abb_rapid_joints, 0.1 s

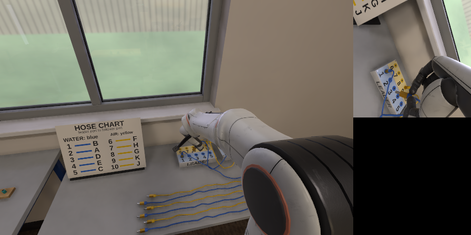R joints 1 -1 122 -35 25 -11, 602 -68 201, 6 -45 -89, 96 29 -8, 0, tips 24 51 155, 27 77 158, 9 64 89, -14 61 79, -31 60 72. Torso joints 469. Base. Camera 28 141 774, 82 -15 -56, -18 -98 0
MoveAbsJ [1.2,-1.1,122.3,-35.2,24.8,-10.6], vmax, fine, tool0;
g_MoveTo 0.0;
Set_thumb [24.3,51.0,155.3];
Set_index [27.1,77.4,157.6];
Set_middle [8.8,64.3,89.3];
Set_ring [-14.1,61.2,79.4];
Set_little [-31.3,59.5,72.0];
Set_torso [468.6];
Set_base [0.0,0.0,0.0];

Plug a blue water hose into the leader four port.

MoveAbsJ [-0.8,1.4,122.1,-58.5,25.2,9.3], vmax, fine, tool0;
g_MoveTo 0.5;
Set_thumb [27.1,72.9,143.1];
Set_index [30.1,56.7,144.2];
Set_middle [8.8,64.4,89.3];
Set_ring [-14.3,61.6,79.2];
Set_little [-30.8,59.5,72.1];
Set_base [0.1,0.0,0.0];
